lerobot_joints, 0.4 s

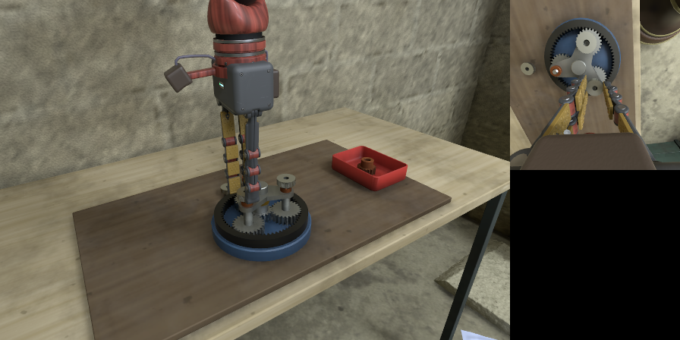R joints 6 17 38 92 0 33 122, 567 -60 121, 0 0 -100, -78 62 0, 27. Torso joints 262. Base. Camera 349 308 367, 43 -78 -46, -88 -47 -3
{"j1.pos": 6.5, "j2.pos": 16.8, "j3.pos": 37.8, "j4.pos": 91.7, "j5.pos": 0.0, "j6.pos": 33.3, "j7.pos": 122.0, "grip.pos": 20, "t1.pos": 261.5, "forward.pos": 0.0, "left.pos": 0.0, "turn_left.pos": 0.0}

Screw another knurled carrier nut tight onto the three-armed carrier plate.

{"j1.pos": 6.6, "j2.pos": 16.7, "j3.pos": 37.8, "j4.pos": 91.8, "j5.pos": 0.3, "j6.pos": 33.2, "j7.pos": 126.1, "grip.pos": 14, "t1.pos": 261.5, "forward.pos": 0.0, "left.pos": 0.0, "turn_left.pos": 0.0}
